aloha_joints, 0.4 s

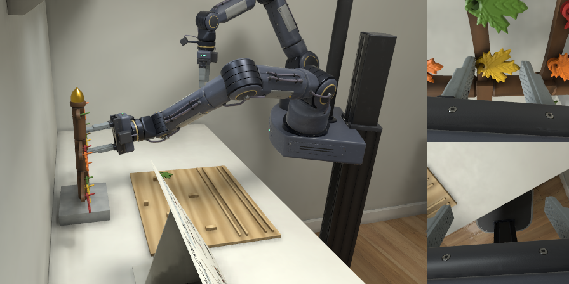R joints -30 37 4 89 -21 67 44, 446 3 286, 0 0 -100, 0 -100 0, 110. L joints 44 67 37 80 4 -61 36, 703 476 187, 81 57 -12, -10 -5 -99, 53. Torso joints 574. Base. Camera 252 1440 591, 9 -93 -36, -99 -12 6
[0.759, 1.171, 0.645, 1.390, 0.077, -1.058, 0.631, 0.48, -0.524, 0.651, 0.074, 1.551, -0.366, 1.167, 0.771, 1.00, 0.574, 0.000, 0.000, 0.000]

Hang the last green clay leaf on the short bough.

[0.760, 1.169, 0.645, 1.391, 0.077, -1.057, 0.631, 0.62, -0.524, 0.651, 0.074, 1.551, -0.366, 1.167, 0.771, 1.00, 0.574, 0.000, 0.000, 0.000]
